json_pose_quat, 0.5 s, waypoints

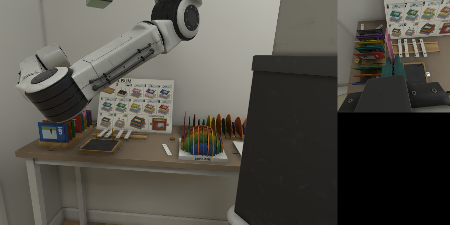R 732 221 212, 62 -41 -67, -47 -88 9, 7. Base. Camera -217 330 372, 84 -49 -25, -49 -87 4
{"arm": {"position": [0.732, 0.221, 0.212], "rotation": [0.140, 0.891, -0.207, 0.379], "gripper": 0.007}, "base": [0.000, 0.000, 0.000]}

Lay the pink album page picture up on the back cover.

{"arm": {"position": [0.686, 0.197, 0.183], "rotation": [0.356, 0.832, 0.104, 0.412], "gripper": 0.000}}
